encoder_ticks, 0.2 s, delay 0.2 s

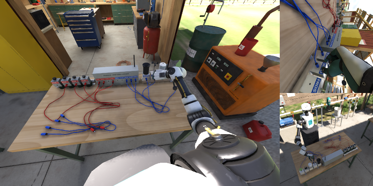R joints 25 37 86 67 -61 -98, 609 -401 108, 73 -20 -65, 26 97 0, 10, tips 15 29 124, 15 64 125, 7 44 74, -10 41 66, -21 39 59. Torso joints 395. Base. Head -22 48. Camera 70 -35 635, 61 -25 -75, -37 -93 0
2329,2463,3023,2811,1358,934,10,15,29,124,15,64,125,7,44,74,-10,41,66,-21,39,59,395,0,0,2048,1798,2594

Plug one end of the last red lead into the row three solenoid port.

2330,2467,3031,2811,1354,943,10,15,29,124,15,64,125,7,44,74,-10,41,65,-22,39,59,395,0,0,2048,1799,2594
